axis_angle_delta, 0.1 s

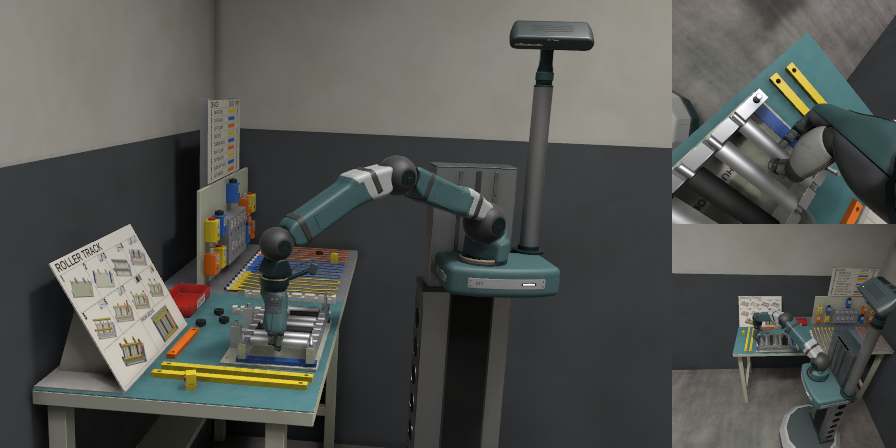R 349 -545 50, -58 5 -81, 80 -13 -58, 9, tips 15 30 124, 15 63 125, 6 45 63. Base. Camera 1882 -541 628, -98 7 -19, 7 100 4

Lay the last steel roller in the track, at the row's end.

position: 0.0 0.0 0.0; gripper: 1.0; thumb: 0.0 -0.1 0.0; index: 0.0 0.1 0.0; middle: 0.0 0.0 0.0
base: 0.0 0.0 0.0
